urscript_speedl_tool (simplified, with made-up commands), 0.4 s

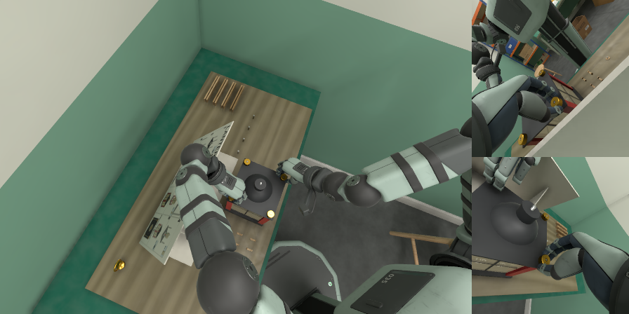R 209 689 223, -4 100 4, -62 -6 78, 15, tips 12 25 104, 20 52 105, 5 52 105, -8 35 47. L 46 689 158, 7 100 -2, -92 7 38, 15, tips 13 -26 104, 20 -54 105, 6 -53 105, -8 -35 48. Base. Camera 880, 8 92 38, 100 -8 0

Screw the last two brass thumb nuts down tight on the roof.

right: speedl(in_tool([-0.001, -0.002, -0.001, -0.01, -0.08, 1.07]), a=5)
right: rq_move(255)
right: set_thumb([0.000, 0.000, 0.000])
right: set_index([0.000, 0.000, 0.000])
right: set_middle([0.000, 0.000, 0.000])
right: set_ring([0.000, 0.000, 0.000])
left: speedl(in_tool([0.001, -0.002, 0.000, 0.01, 0.09, 1.06]), a=5)
left: rq_move(255)
left: set_thumb([0.000, 0.000, 0.000])
left: set_index([0.000, 0.000, 0.000])
left: set_middle([0.000, 0.000, 0.000])
left: set_ring([0.000, 0.000, 0.000])
set_base([0.000, 0.000, 0.000])
